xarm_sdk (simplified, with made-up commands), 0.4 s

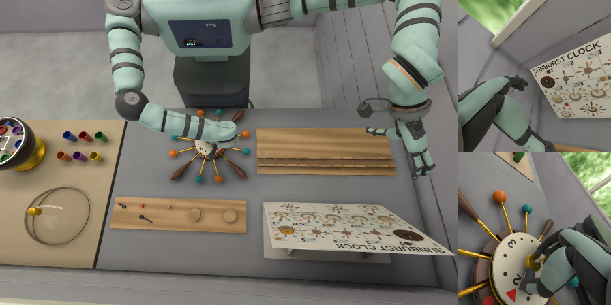R 365 0 775, 0 0 -100, -63 -78 0, 10, tips 14 23 90, 15 55 92, 6 37 54. L 531 478 1101, 0 0 -100, -80 -61 0, 81, tips 13 28 92, 18 -107 92, 4 -108 93. Base. Camera 731 146 1619, -35 -7 -93, -4 100 -6
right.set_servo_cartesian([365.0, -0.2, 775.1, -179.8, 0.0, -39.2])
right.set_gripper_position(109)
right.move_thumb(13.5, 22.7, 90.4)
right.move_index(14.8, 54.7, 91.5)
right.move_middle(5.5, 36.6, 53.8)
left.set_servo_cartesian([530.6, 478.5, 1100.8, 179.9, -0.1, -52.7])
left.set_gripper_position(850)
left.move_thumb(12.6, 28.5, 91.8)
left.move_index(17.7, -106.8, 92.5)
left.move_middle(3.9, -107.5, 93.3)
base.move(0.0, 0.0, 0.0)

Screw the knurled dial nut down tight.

right.set_servo_cartesian([366.0, 0.3, 774.6, -179.9, 0.0, -92.8])
right.set_gripper_position(0)
right.move_thumb(14.8, 26.4, 88.9)
right.move_index(15.8, 48.1, 88.7)
right.move_middle(5.5, 37.1, 53.4)
left.set_servo_cartesian([530.6, 478.2, 1100.9, 179.9, -0.1, -52.7])
left.move_thumb(12.8, 28.9, 91.7)
left.move_index(17.8, -106.8, 92.2)
left.move_middle(3.9, -107.6, 93.2)
base.move(0.0, -0.1, 0.0)
